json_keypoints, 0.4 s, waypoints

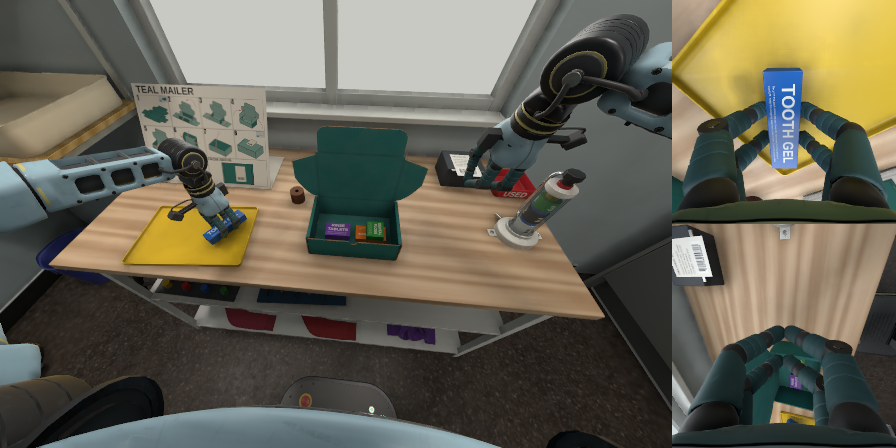R 509 -243 230, 26 0 -97, -97 0 -26, 0, tips 19 -6 130, 19 7 130, -19 5 131, -19 -8 131. L 494 358 31, 0 0 -100, 54 84 0, 27, tips 19 21 131, 19 -22 131, -19 -22 131, -19 22 130. Base. Head 6 50. Camera 130 8 521, 63 6 -77, 10 -100 0
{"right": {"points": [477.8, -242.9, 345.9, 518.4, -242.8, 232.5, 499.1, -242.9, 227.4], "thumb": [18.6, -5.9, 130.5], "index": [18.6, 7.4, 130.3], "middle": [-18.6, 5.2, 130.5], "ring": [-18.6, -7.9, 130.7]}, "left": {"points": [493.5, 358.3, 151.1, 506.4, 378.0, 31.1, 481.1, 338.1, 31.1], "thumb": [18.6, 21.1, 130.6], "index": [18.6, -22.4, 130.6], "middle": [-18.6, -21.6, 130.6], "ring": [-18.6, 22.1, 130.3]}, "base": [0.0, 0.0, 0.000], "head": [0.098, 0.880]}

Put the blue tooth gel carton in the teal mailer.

{"right": {"points": [477.4, -243.1, 346.0, 518.0, -243.1, 232.6, 498.7, -243.2, 227.5], "thumb": [18.6, -4.6, 130.0], "index": [18.6, 3.4, 129.0], "middle": [-18.6, 1.7, 128.8], "ring": [-18.6, -4.8, 128.8]}, "left": {"points": [495.5, 327.9, 208.5, 506.3, 340.1, 88.5, 485.4, 315.0, 88.5], "thumb": [18.6, 13.1, 128.2], "index": [18.6, -10.1, 126.3], "middle": [-18.6, -9.4, 126.4], "ring": [-18.6, 10.5, 126.8]}, "base": [-0.1, -0.2, 0.000]}
